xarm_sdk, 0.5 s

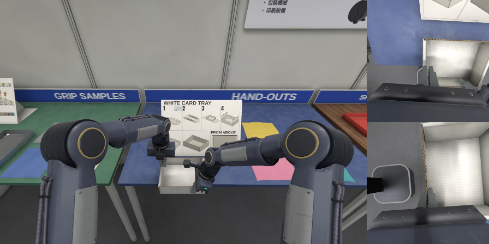R 468 -44 832, -1 34 -94, 100 0 -1, 2. L 553 90 899, 0 0 -100, -5 -100 0, 3. Base. Camera 60 0 1511, 80 0 -61, 0 -100 0
right.set_servo_cartesian([468.4, -44.3, 832.3, -179.7, -20.0, 89.9])
right.set_gripper_position(16)
left.set_servo_cartesian([553.0, 90.5, 899.0, -179.9, 0.0, -2.8])
left.set_gripper_position(26)
base.move(0.0, 0.0, 0.0)

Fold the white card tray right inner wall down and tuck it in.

right.set_servo_cartesian([472.2, -54.7, 839.8, -179.7, -20.0, 89.9])
right.set_gripper_position(0)
left.set_servo_cartesian([548.7, 65.4, 905.5, -180.0, 0.1, -18.9])
left.set_gripper_position(93)
base.move(-0.1, 0.0, 0.0)
